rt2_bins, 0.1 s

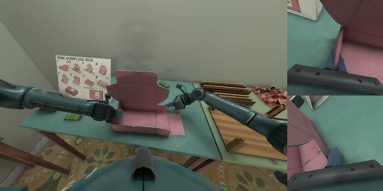R 529 -143 38, 21 71 -67, 84 -49 -25, 0. L 461 156 38, 54 -5 -84, -10 -100 0, 9. Base. Head 0 42. Camera 113 0 509, 74 0 -67, 0 -100 0

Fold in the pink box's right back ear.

0 120 131 128 126 130 115 255 128 128 128 128 128 128 254 128 128 128 128 128
